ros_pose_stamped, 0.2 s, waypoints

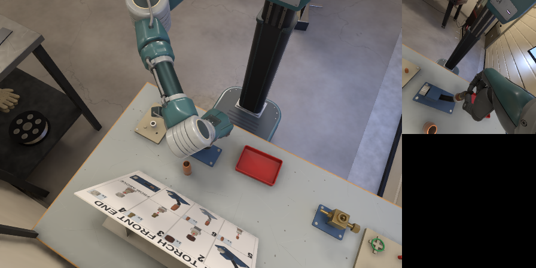R 508 35 154, -1 0 -100, -100 9 1, 0, tips 18 35 106, 19 55 109, 6 45 62, -10 42 56, -22 42 51. Camera 801 180 863, -36 -21 -91, -50 86 -1
pose: {position: {x: 0.5083, y: 0.0352, z: 0.1536}, orientation: {x: 0.675, y: -0.738, z: -0.005, w: 0.002}}
gripper: {position: 0.0002}
thumb: {thumb_x: 0.0177, thumb_y: 0.0347, thumb_z: 0.1062}
index: {index_x: 0.0186, index_y: 0.0549, index_z: 0.1086}
middle: {middle_x: 0.0061, middle_y: 0.0449, middle_z: 0.0624}
ring: {ring_x: -0.0099, ring_y: 0.0424, ring_z: 0.0560}
little: {little_x: -0.0218, little_y: 0.0416, little_z: 0.0513}

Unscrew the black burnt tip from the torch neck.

pose: {position: {x: 0.5084, y: 0.0346, z: 0.1534}, orientation: {x: 0.659, y: -0.752, z: -0.005, w: 0.002}}
gripper: {position: 0.0000}
thumb: {thumb_x: 0.0177, thumb_y: 0.0337, thumb_z: 0.1062}
index: {index_x: 0.0186, index_y: 0.0559, index_z: 0.1086}
ring: {ring_x: -0.0099, ring_y: 0.0414, ring_z: 0.0560}
little: {little_x: -0.0212, little_y: 0.0408, little_z: 0.0516}
